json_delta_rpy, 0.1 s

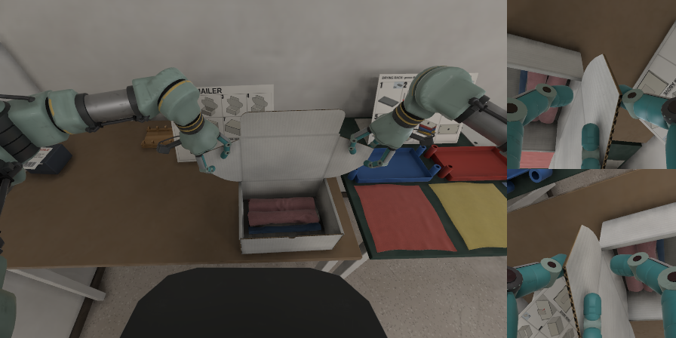R 544 -315 266, 19 18 -96, -69 72 0, 40, tips 0 -29 147, 24 14 146, -24 15 146. L 525 112 265, 20 -16 -97, 62 78 0, 40, tips 0 29 147, 24 -14 147, -23 -14 147. Base. Head 0 50. Camera 104 -1 725, 64 0 -77, 0 -100 0

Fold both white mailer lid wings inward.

{"right": {"position": {"x": 0.0, "y": 0.8, "z": -0.8}, "rotation": {"roll": 0.0, "pitch": 0.0, "yaw": -1.9}}, "left": {"position": {"x": -0.2, "y": -0.8, "z": 0.1}, "rotation": {"roll": 0.0, "pitch": 0.3, "yaw": 1.9}}}
